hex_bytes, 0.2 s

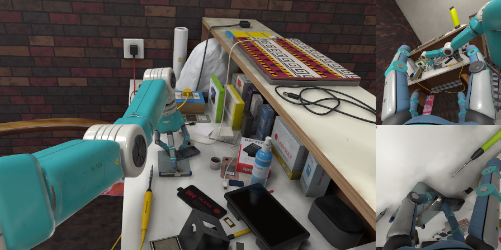R -5 507 723, 22 98 2, 97 -22 4, 21, tips 0 -17 123, 97 0 108, 0 17 123, -96 0 109. L -566 202 393, 97 7 22, 23 -31 -92, 126, tips 0 73 123, 73 0 123, 0 -73 123, -73 0 123. Camera 528, 3 51 86, 100 -7 0

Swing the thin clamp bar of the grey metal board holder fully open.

7D3800808800800800D29800800800800800800800800800800800800800800800800800800000800800800800800800800800800800800800
